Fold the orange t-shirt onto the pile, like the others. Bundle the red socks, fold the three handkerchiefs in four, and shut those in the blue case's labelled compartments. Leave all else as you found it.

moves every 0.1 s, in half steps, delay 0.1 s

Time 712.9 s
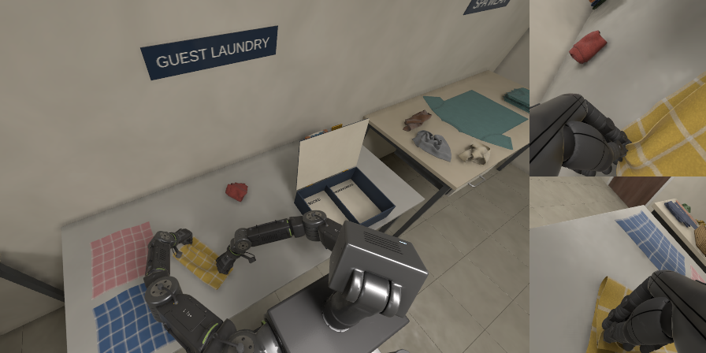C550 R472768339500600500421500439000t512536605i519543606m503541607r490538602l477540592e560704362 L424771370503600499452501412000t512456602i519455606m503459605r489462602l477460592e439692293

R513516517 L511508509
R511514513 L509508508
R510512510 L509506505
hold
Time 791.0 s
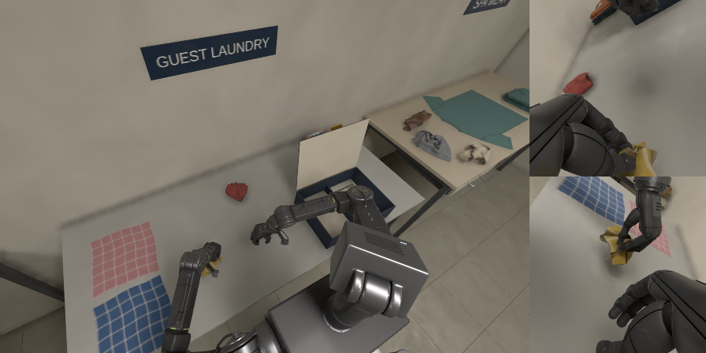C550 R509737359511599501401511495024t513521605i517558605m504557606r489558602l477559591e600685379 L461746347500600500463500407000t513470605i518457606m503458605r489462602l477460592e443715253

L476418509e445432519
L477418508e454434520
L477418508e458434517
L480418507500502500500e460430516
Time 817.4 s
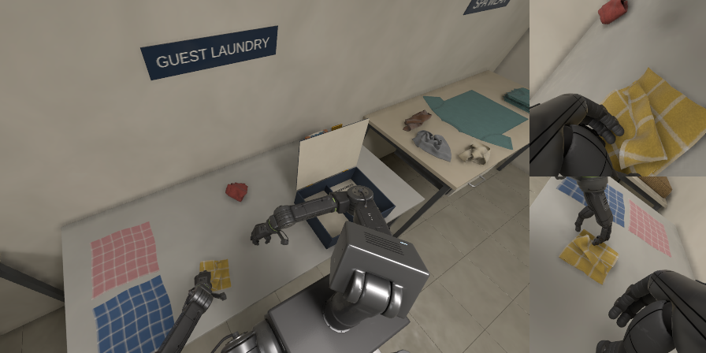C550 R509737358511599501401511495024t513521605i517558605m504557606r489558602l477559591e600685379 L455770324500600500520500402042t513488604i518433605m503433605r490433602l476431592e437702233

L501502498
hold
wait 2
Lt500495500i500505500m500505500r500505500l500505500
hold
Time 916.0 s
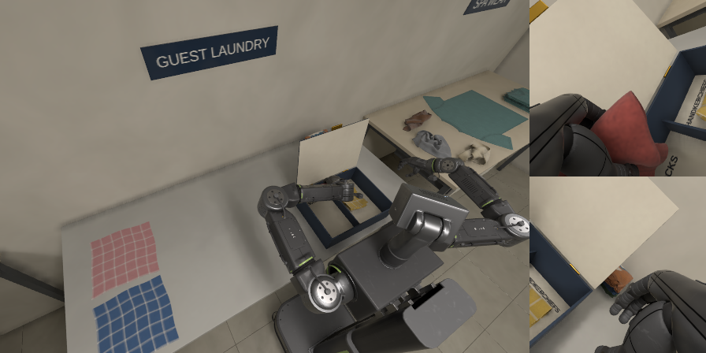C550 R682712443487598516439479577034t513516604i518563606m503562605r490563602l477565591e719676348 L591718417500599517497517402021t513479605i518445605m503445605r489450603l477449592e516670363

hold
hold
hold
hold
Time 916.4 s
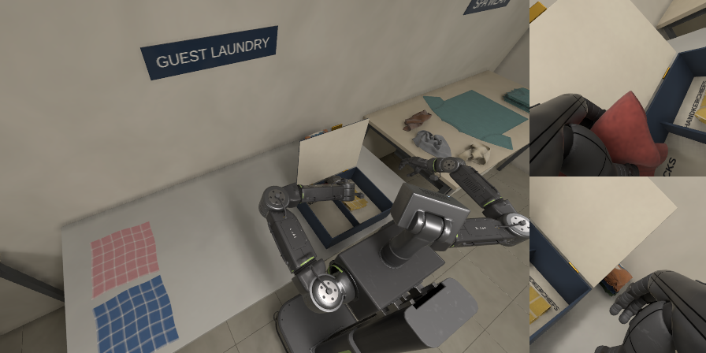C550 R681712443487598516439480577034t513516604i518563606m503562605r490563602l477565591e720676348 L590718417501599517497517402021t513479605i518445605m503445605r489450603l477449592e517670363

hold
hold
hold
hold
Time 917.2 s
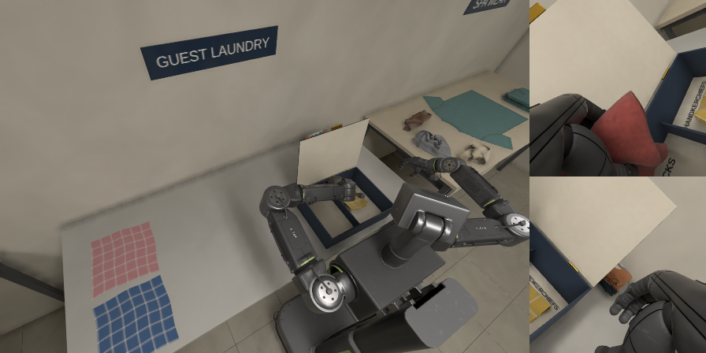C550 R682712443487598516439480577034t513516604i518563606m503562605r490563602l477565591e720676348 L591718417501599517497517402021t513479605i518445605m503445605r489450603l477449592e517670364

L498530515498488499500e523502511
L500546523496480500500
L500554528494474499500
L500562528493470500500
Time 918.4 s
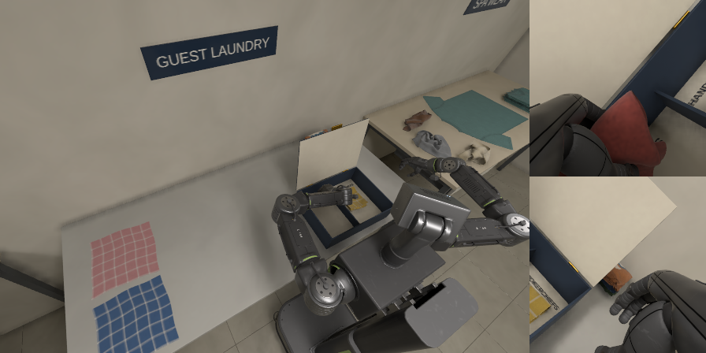C550 R682712443487598516439480577034t513516604i518563606m503562605r490563602l477565591e720676347 L590749426497600509529509405021t512479605i518445605m503445605r489451603l477449592e530692369

L502550492498494499500e515544497
L504546486
L506542482
L508538482498500499500
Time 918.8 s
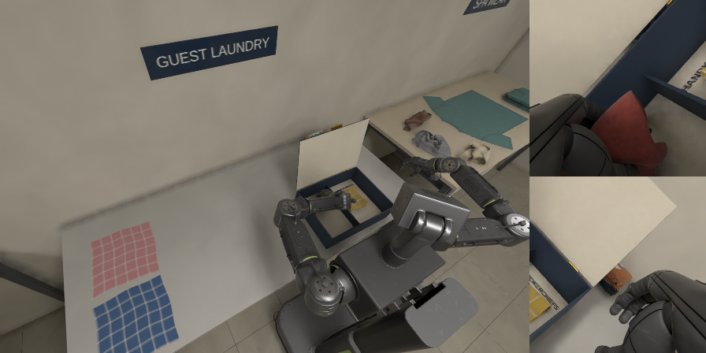C550 R682712443487598516439480577034t513516604i518563606m503562605r490563602l477565591e720676347 L591758425497600508532508406021t512479605i518445605m503445605r489451603l477449592e531699368

L508536482
L509532480
L510530478
L511526477498500499500
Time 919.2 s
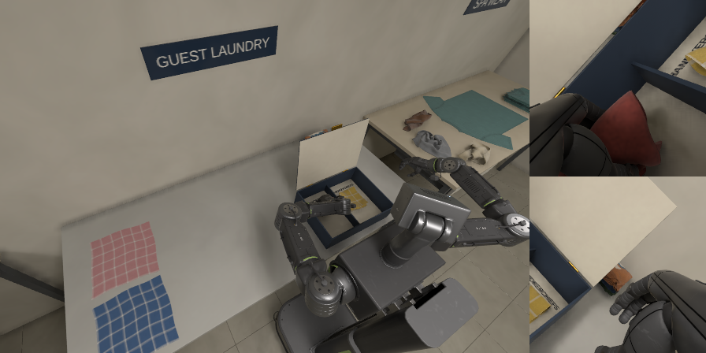C550 R682712443487598516439480577034t513516604i518563606m503562605r490563602l477565591e720676348 L593764422498600507532507405021t512479605i518445605m503445605r489451603l477449592e533703367

L511524477
L510520478e511506502
L510518478498500499500e514502504
L509516480e510498503
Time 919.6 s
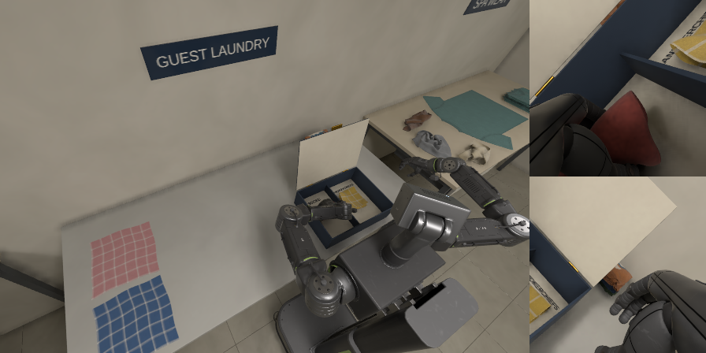C550 R682712443487598516439480577034t513516604i518563606m503562605r490563602l477565591e720676348 L595769418498600506532506405021t512479605i518445605m503445605r489451603l477449592e534705367

L508512482e508498502
L505508487e506500501
Le504502500
hold
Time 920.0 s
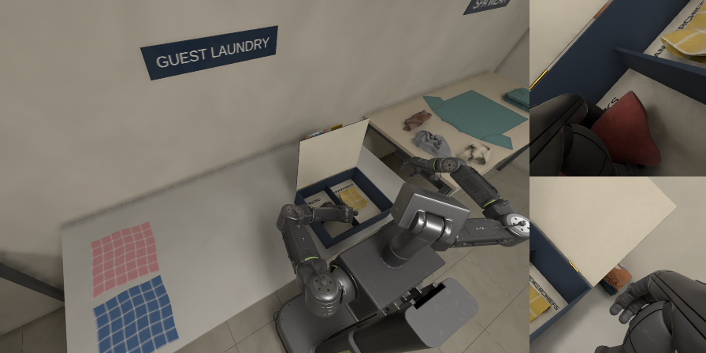C550 R682712443487598516439480577034t513516604i518563606m503562605r490563602l477565591e720676348 L596770416498600506532506405021t512479605i518445605m503445605r489451603l477449592e535704368

hold
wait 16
L497498501t500497499i500501500m500499500r500500499
L496498507t500507501i500491502m500490501r500489502l499489501
L494496510502500501500t500521501i500477502m500479502r500473502l498474499e501508498
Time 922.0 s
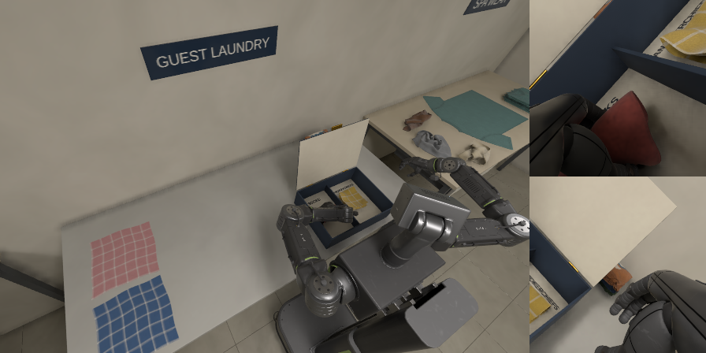C550 R682712443487598516439480577034t513516604i518563606m503562605r490563602l477565591e720676348 L596770416498600505532506405022t512479605i518445606m503445605r489450603l477449592e535705367

L494496510t500528499i500471499m500470500r501469501l499472497e500512496
L494498510t500524497i500477497m500476499r501476499l500480496e500514496
L494498510502500501500t500513497m500486498r501486497l501486495e502512497
L494498510504500500500t500505499i500495499r500492498l501492496e502512497
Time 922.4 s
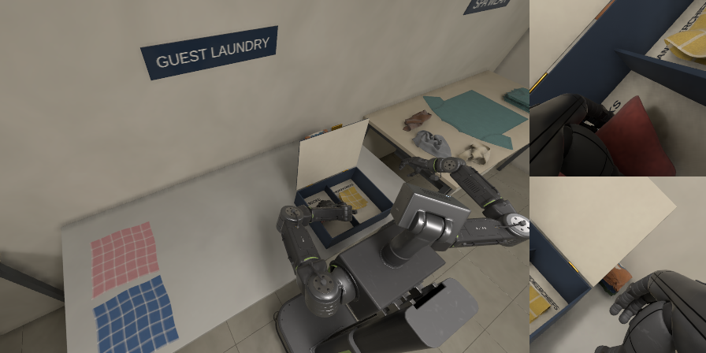C550 R682712443487598516439480577034t513516604i518563606m503562605r490563602l477565591e720676348 L595770419498600506532506405078t512506604i518416606m503415606r490419604l475421590e535706367

L495496509r500495498e502510497
L495496509l501498499e502510497
L495496509502500501500l501500500e502510497
L496498507
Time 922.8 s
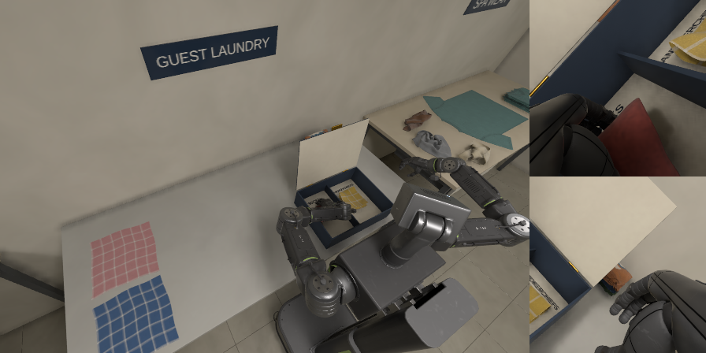C550 R682712443487598516439480577034t513516604i518563606m503562605r490563602l477565591e720676348 L594770421497600508532508405081t512509604i518413605m503413605r490412602l476414587e534708366

L499498502502500501500l500499500
Ll500499500
L499498497
hold
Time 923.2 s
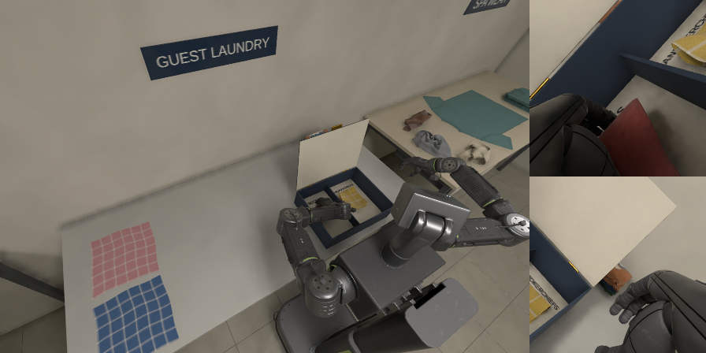C550 R682712443487598516439480577034t513516604i518563606m503562605r490563602l477565591e720676348 L594770422497600508532509406081t512509604i518413605m503413605r490412602l477414587e535709366

hold
L500492496e500488504
L501486494e502478508
L503478490502500501500e502464513
L502474489e504458514
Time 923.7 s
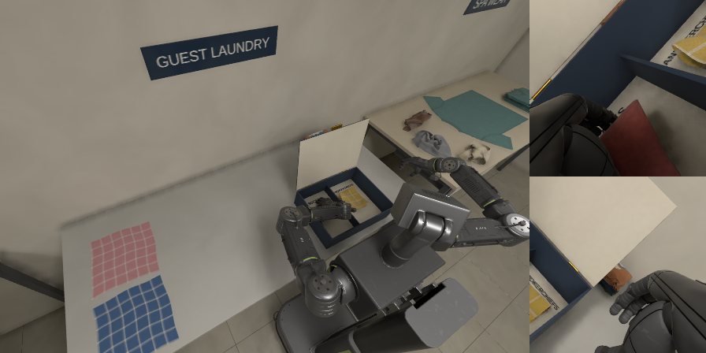C550 R682712443487598516439480577034t513516604i518563606m503562605r490563602l477565591e720676348 L594768421497600509531509406081t512509604i518413605m503413605r490412602l477414587e534706367

L503470488502500501500e505454515
L502464489502500501500e504448514
L502456489503502499500e504442514
L502450489504502500500e505438512
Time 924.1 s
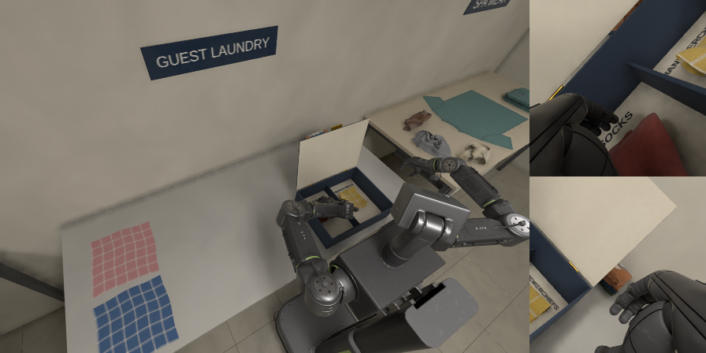C550 R682712443487598516439480577034t513516604i518563606m503562605r490563602l477565591e720676348 L594763420497599510531510406081t512509604i518413605m503413605r490412602l477414587e535699369

L502442489503504502500e498438508
L499438490503504502500e499438506
L492434491503506502500e487436502
L485430489503508502500e477440496
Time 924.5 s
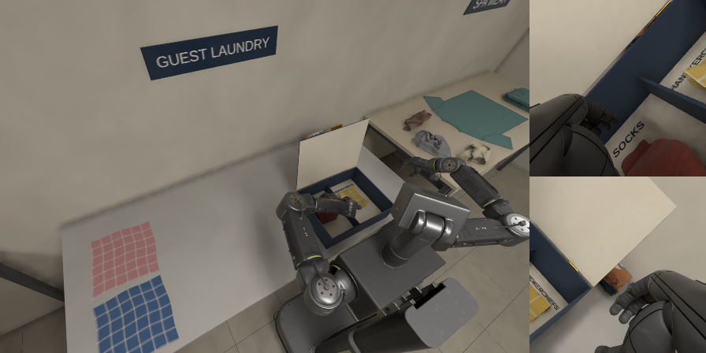C550 R682712443487598516439480577034t513516604i518563606m503562605r490563602l477565591e720677348 L594752418496599513529513405081t512509604i518413605m503413605r490412602l477414587e533685370

L476428486503510502500e462448490
L466426483504512500500
L461430480504514500500
L459432479503516502500e451432474
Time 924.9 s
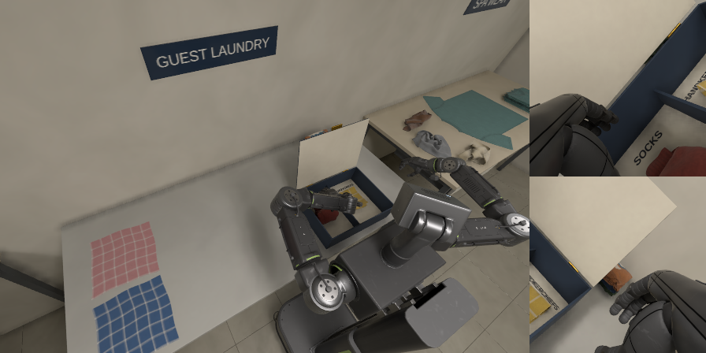C550 R682712443487598516439480577034t513516604i518563606m503562605r490563602l477565591e720676348 L589739416497599516522516404081t512509604i518413605m503413605r490412602l477414587e525676368

L463440481502514501500e463418472
L468448484502510501500e478418474
L479466488500506500500e488446481
hold
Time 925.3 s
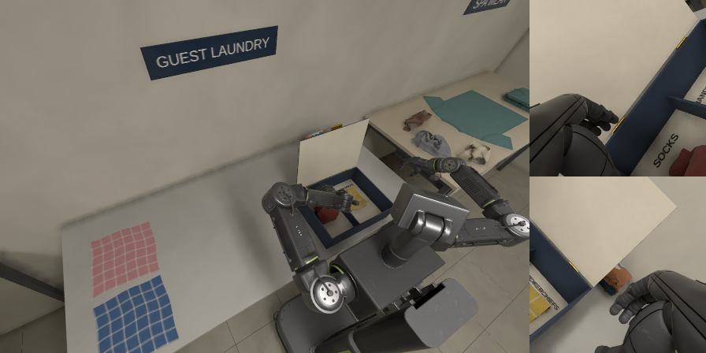C550 R682712443487598516439480577034t513516604i518563606m503562605r490563602l477565591e720677348 L584730414497598518515518403081t512509604i518413605m503413605r490412602l477414587e520666364

hold
hold
hold
L499498497
B500501500
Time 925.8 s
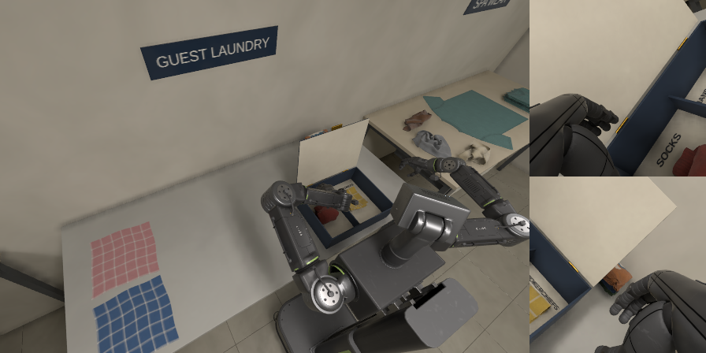C550 R682712443487598516439480577034t513516604i518563606m503562605r490563602l477565591e720676348 L583729413497598517514517403081t512509604i518413605m503413605r490412602l477414587e519663363

B499505500
B498511500
B497518500
B497524500
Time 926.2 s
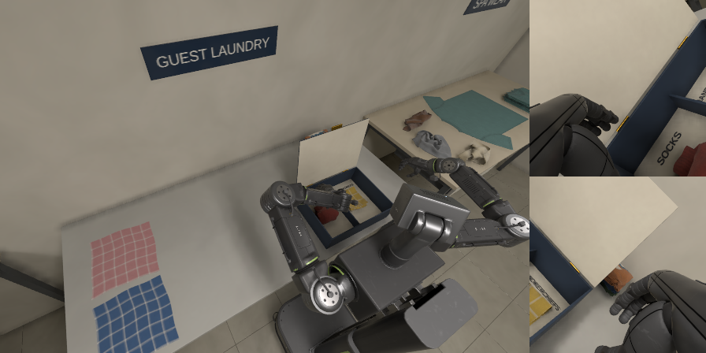C550 R681712442487598516439480577034t513516604i518563606m503562605r490563602l477565591e718676346 L582729412497599517514517403081t512509604i518413605m503413605r490412602l477414587e517663361

B496530500
B495536500
B494541500
B493546500
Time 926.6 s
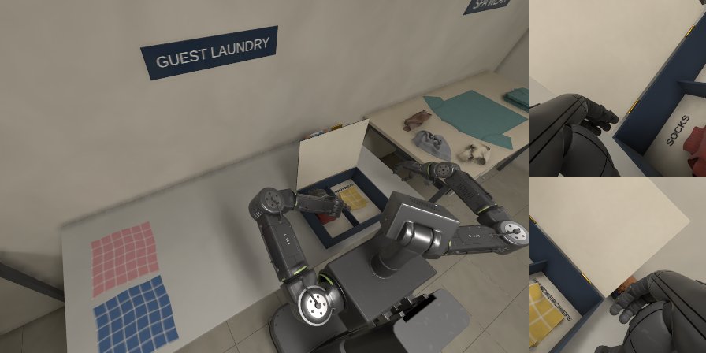C550 R669712434487598516439480577034t513516604i518563606m503562605r490563602l477565591e705676336 L570729404497599517514517403081t512509604i518413605m503413605r490412602l477414587e504662352

B493551500
B492555500
B491559500
B491563500
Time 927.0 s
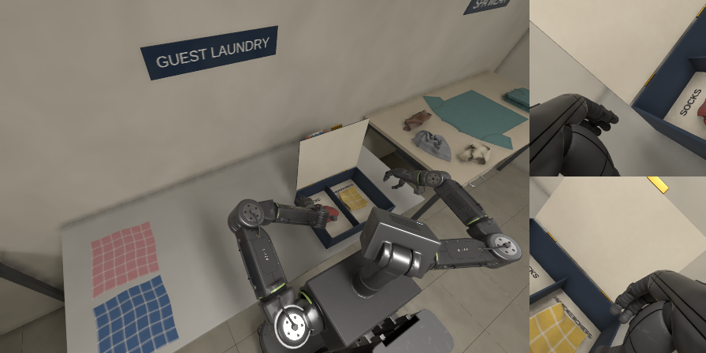C550 R651712420487598516439480577034t513516604i518563606m503562605r490563602l477565591e687676323 L553729390497599517514517403081t512509604i518413605m503413605r490412602l477414587e486663338

B491567500
B490569500
B489572500
B489574499
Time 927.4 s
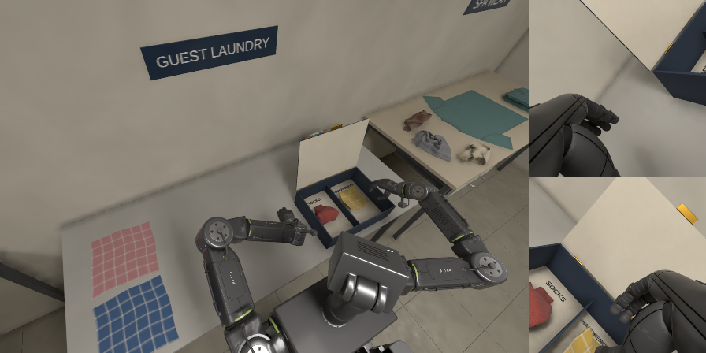C550 R631712406487598516439480577034t513516604i518563606m503562605r490563602l477565591e669676310 L533729376497599517514517403081t512509604i518413605m503413605r490412602l477414587e469663325

B489575499
B489575500
B489576500
B489576500
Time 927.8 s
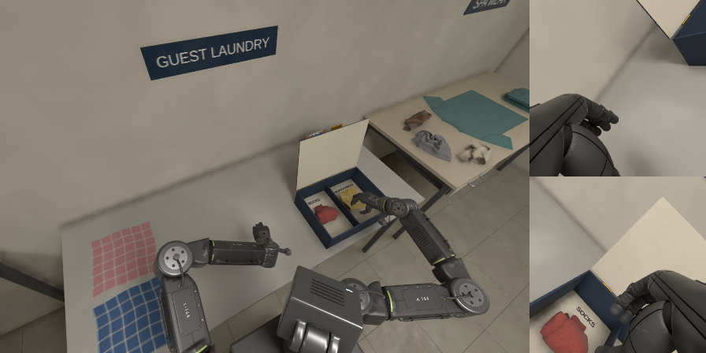C550 R606712386487598516439480577034t513516604i518563606m503562605r490563602l477565591e644676291 L508729357497598517514517403081t512509604i518413605m503413605r490412602l477414587e444663306

B489575500
B489574500
B490572500
B490570500
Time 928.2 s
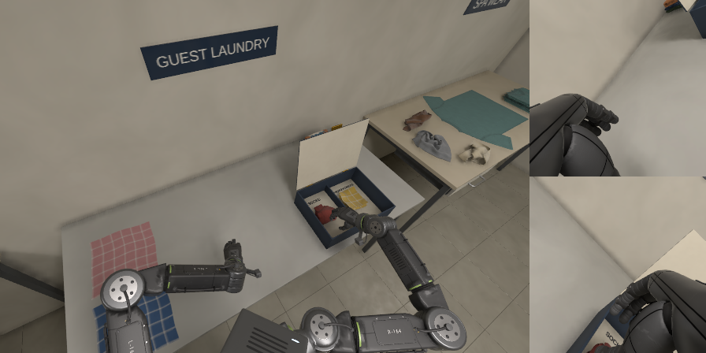C550 R578712365487598516439480577034t513516604i518563606m503562605r490563602l477565591e613676267 L479729335497598517514517403081t512509604i518413605m503413605r490412602l477414587e412663283

B490567500
B490565500
B491561500
B492557500
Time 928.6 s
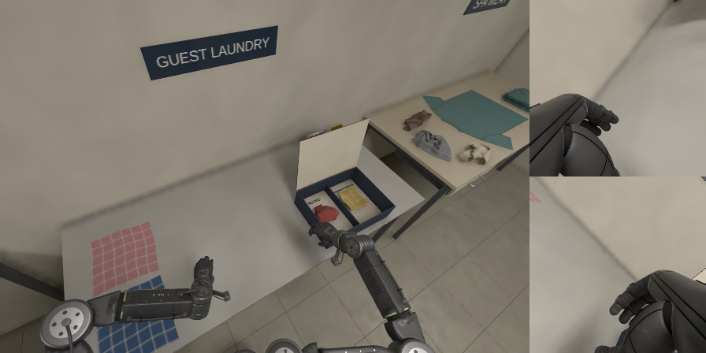C550 R558712350487598516439480577034t513516604i518563606m503562605r490563602l477565591e596677255 L459729321497599517514517403081t512509604i518413605m503413605r490412602l477414587e395663270

B493552500
B493547500
B494542500
B495537500
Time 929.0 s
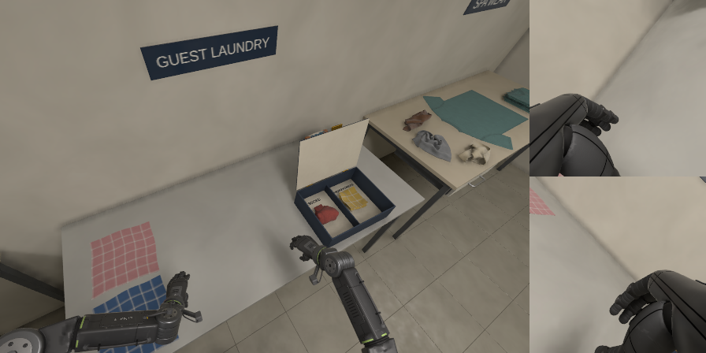C550 R539712337487598516439480577034t513516604i518563606m503562605r490563602l477565591e578677241 L441729307497598517514517403081t512509604i518413605m503413605r490412602l477414587e377663257

B496532500
B496526500
B497520500
B498513500
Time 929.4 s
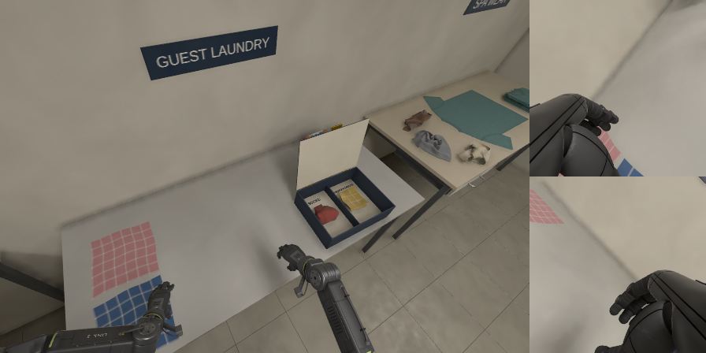C550 R528712329487598516439480577034t513516604i518563606m503562605r490563602l477565591e566677233 L430729299498598517514517403081t512509604i518413605m503413605r490412602l477414587e366663249

B499507500
hold
hold
hold
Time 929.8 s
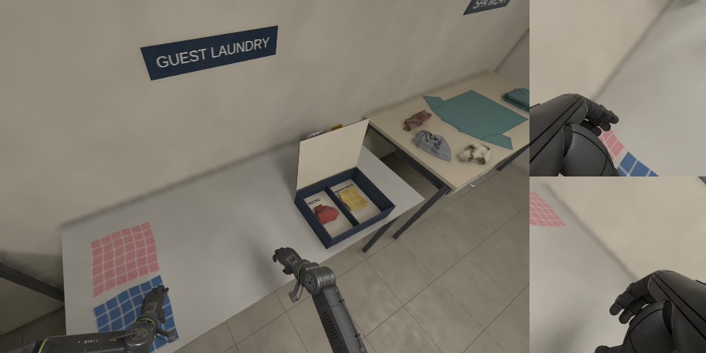C550 R525712326487598516439480577034t513516604i518563606m503562605r490563602l477565591e563677231 L427729297497598517514517403081t512509604i518413605m503413605r490412602l477414587e363663246

hold
hold
R475506499t500495500i500505500m500506500r500506500l500505500 L487502495t500492501i500505501m500505500r500506500l500503502e500486496
R452516502t500489500i500511500m500511500r500511500l500511500 L475504495500498500500t500487501i500511500m500511500r500512500l500507504e494474490
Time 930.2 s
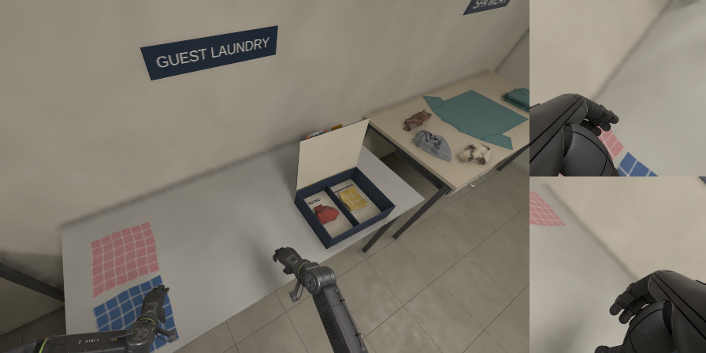C550 R525712326487598516439480577034t513516604i518563606m503562605r490563602l477565591e563676231 L427729297497598517514517403081t512509604i518413605m503413605r490412602l477414587e363662246

R429524503498500499500t500489500i500511500m500512500r500511500l500511500 L463506492500496500500t500493501i500511500m500512500r500512500l500508504e489476487
R419526504t500492500 L457508491498494499500t500496500i500502499m500505500r500505500l500503502
R412528504499500497500r500503500 L452510491498492499500t500497500i500502500m500503500r500502500l500503501
R406530506499500497500 L452510491t500497500r500501500
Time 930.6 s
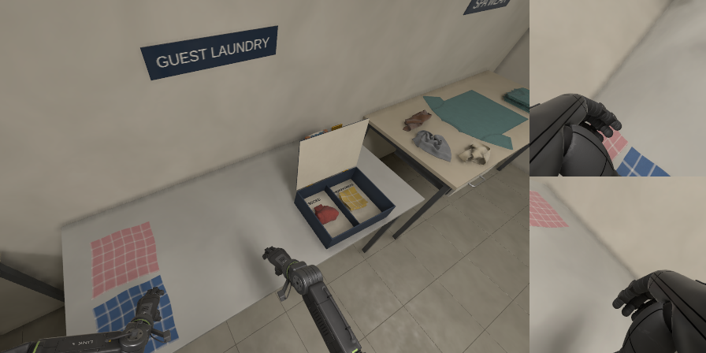C550 R515716328488598515439481577056t512506604i518574606m503574605r490574602l477576591e563674235 L422731296497599517516517403063t512499605i518424605m503424605r490424602l477422590e360659244

R402532506497500498500 L449510492498494499500t500501500i500501500m500501500
R402532506 L449510492497494501500t501490500i500506500m500504500
R400534505498500499500 L449510489497492501500t500500499i500501500m500501500e470500480
R400532505 L449510489500492500500t500492500i500504500m500503500e473500479
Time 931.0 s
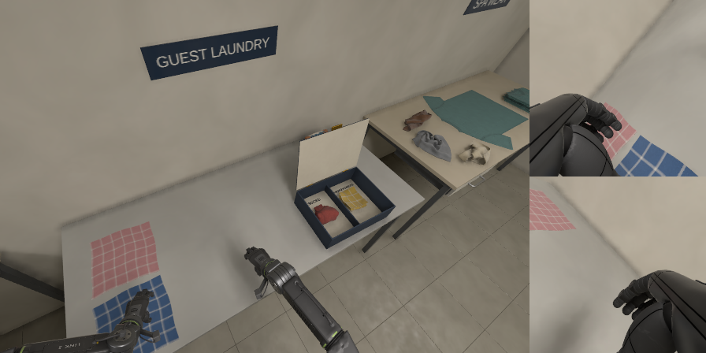C550 R499722329489599513439483578058t512504604i518574606m503575605r490575602l477576591e561673246 L413733295497599515520516403059t513497605i518425605m503425605r490425602l477426592e354660241

R400534505499498497500 L448510490500492500500t500503500i500498500m500499500e469500477
R400532505 L448510490500494500500e469504477
R401532503499500497500 L449510489497494501500t500504500e469504477
R403530497498500499500 L448512486498494499500e468504475
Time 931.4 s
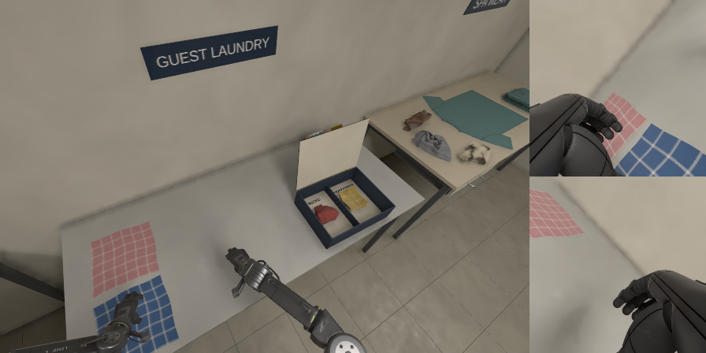C550 R479729331491599512438485577058t512504604i518574606m503575605r490575602l477576591e555679264 L403735294497599515525515404056t513494605i518426606m503426605r490425602l477425592e347661236

R403528488498500499500 L449512484498494499500
R405526480498502499500 L448512482498494499500
R406524471499504497500 L450512478497492501500
R408522463499506497500 L450512475497492501500
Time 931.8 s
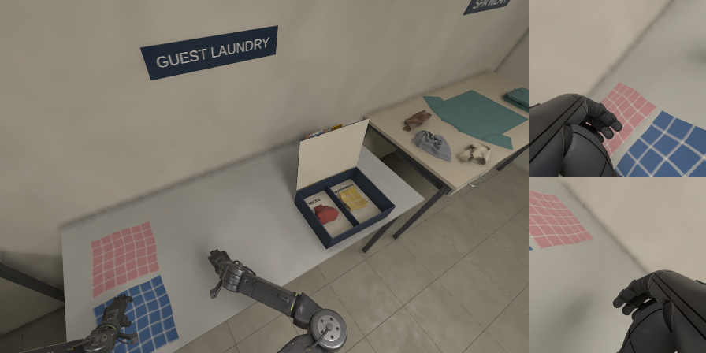C550 R464733330491599511439486578058t512504604i518574606m503575605r490575602l477576591e549684273 L395737292497599514528514405058t513496605i518426605m503426605r490425602l477425592e343661232

R410520452498504499500 L451512474497492501500e463520467
R413518447498506499500 L451512469497492498500e464518463
R412516444497506498500e427534557 L451514469497492498500e466514462
R410516443e418536559 L451514469497492498500e471506462
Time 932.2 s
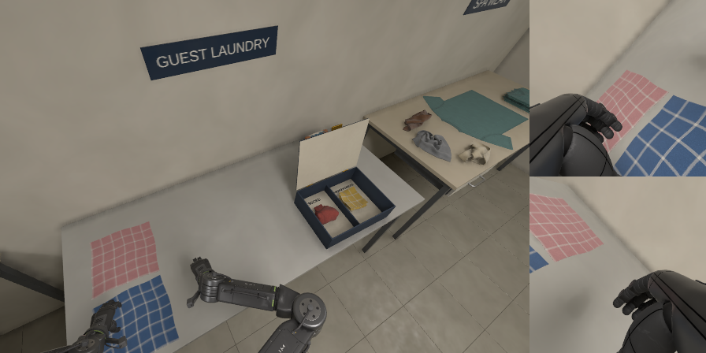C550 R448737323493599510441488580058t512504604i518574606m503575605r490575602l477576591e539691284 L386739288496599512532512406058t513496605i518426605m503426605r490425602l477425592e336664226

R411516442497504498500 L451514469
R411518442498504499500 L452512467497492501500
R413516443498506499500e398526547 L454512468496492500500
R413516443498506499500e392508546 L453512470497492498500
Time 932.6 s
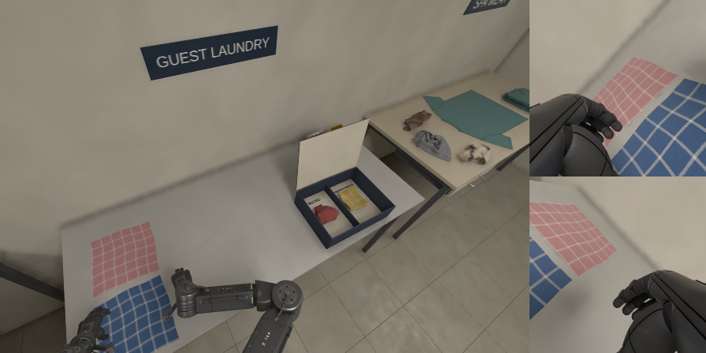C550 R433741314494600508444490582058t512504604i518574606m503575605r490575602l477576591e525697294 L377742282497599510536510407058t513496605i518426605m503426605r490425602l477425592e331665219

R418514446498506496500e391484545 L456512472497492498500
R423514449498504496500e386460540 L456512472
R432512454499504497500e393448533 L462510473497494501500
R442510460498504499500e404444523 L467510476e482514467
